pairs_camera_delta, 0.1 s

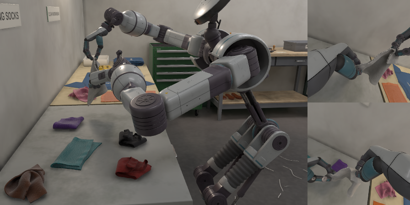R -331 -253 1607, 2 99 12, -99 4 -12, 2, tips 22 50 152, 30 72 154, 6 72 154. L -288 -103 1538, -15 25 96, 96 -18 20, 0, tips 22 -50 152, 29 -69 154, 6 -68 153. Base. Camera 1394, 1 -95 -30

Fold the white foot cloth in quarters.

R: position x=+1 y=+9 z=+7 rotation rx=-5.0 ry=+0.1 rz=-0.6 grip=-2 thumb thumb_x=+1 thumb_y=+9 thumb_z=-3 index index_x=+0 index_y=-9 index_z=-3 middle middle_x=+0 middle_y=-3 middle_z=-2 | L: position x=+0 y=-3 z=-11 rotation rx=-7.0 ry=+1.6 rz=-0.3 thumb thumb_x=+1 thumb_y=-9 thumb_z=-3 index index_x=+0 index_y=+7 index_z=-2 middle middle_x=+0 middle_y=+0 middle_z=+0 | base forward=+0 left=+0 turn_left=+0.0
